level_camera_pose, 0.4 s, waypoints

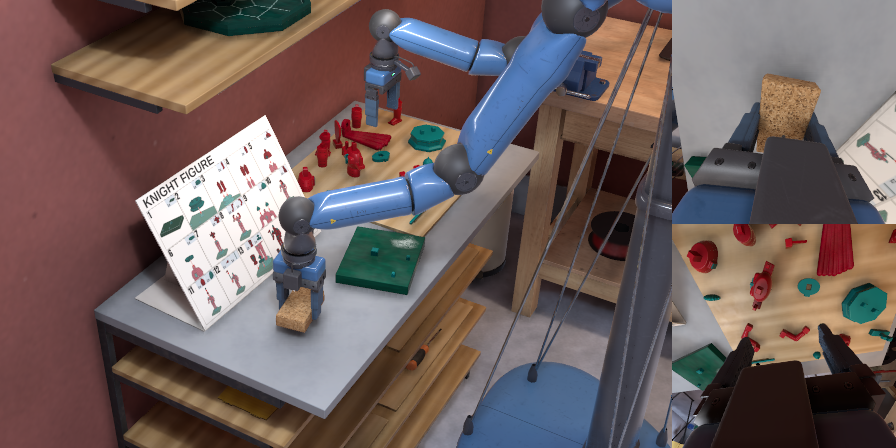R 119 1126 2107, 0 100 0, 51 0 86, 94. L -66 1267 1534, 0 100 0, -94 0 35, 61. Base. Camera 2170, 0 57 82, 100 -1 0
R530781777500600500551500586094 L483817633500600500406500535061 B500500500

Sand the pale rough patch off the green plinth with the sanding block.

L495813646500600500420501560051
